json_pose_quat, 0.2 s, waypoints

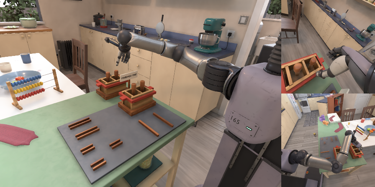R 251 -673 213, 22 -26 -94, -75 -66 1, 60, tips 13 3 105, 17 75 105, 3 75 106, -11 76 102. Base. Camera 601 182 514, -44 -76 -48, -88 48 5
{"arm": {"position": [0.251, -0.673, 0.213], "rotation": [0.075, 0.897, -0.406, 0.157], "gripper": 0.060, "thumb": [0.013, 0.003, 0.105], "index": [0.017, 0.075, 0.105], "middle": [0.003, 0.075, 0.106], "ring": [-0.011, 0.076, 0.102]}, "base": [0.000, 0.000, 0.000]}

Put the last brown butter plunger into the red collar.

{"arm": {"position": [0.243, -0.636, 0.217], "rotation": [0.074, 0.898, -0.406, 0.154], "thumb": [0.013, 0.002, 0.105], "index": [0.017, 0.076, 0.105], "middle": [0.003, 0.076, 0.106]}}
